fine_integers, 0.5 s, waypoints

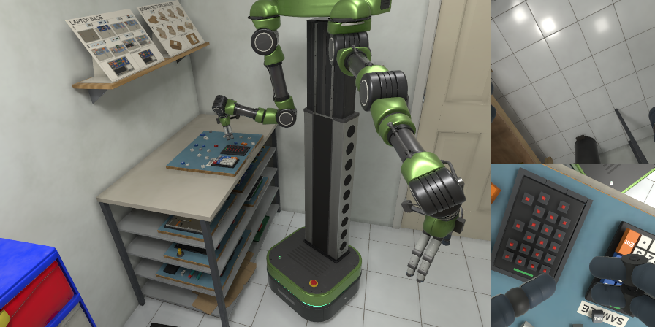R 190 -448 130, -9 10 -99, 52 85 4, 25, tips 0 -22 129, 12 21 131, -12 21 131. L 468 760 295, 0 -1 -100, -100 0 0, 126, tips 0 75 145, 12 -74 147, -12 -74 147. Base. Camera 1117 954 906, -51 -70 -49, -77 63 -10
18998,-44825,12982,-8087,-29099,-1130,2517,0,-2172,12936,1151,2054,13063,-1152,2055,13063,46771,75996,29477,22178,-22153,9,12610,0,7518,14543,1151,-7410,14652,-1152,-7410,14652,0,0,0

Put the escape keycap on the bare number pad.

13913,-47023,13941,-9186,-27955,-968,2557,0,-2192,12945,1152,2081,13075,-1152,2081,13075,46780,76009,29457,22177,-22150,7,12610,0,7519,14542,1151,-7410,14652,-1152,-7410,14652,-7,16,3
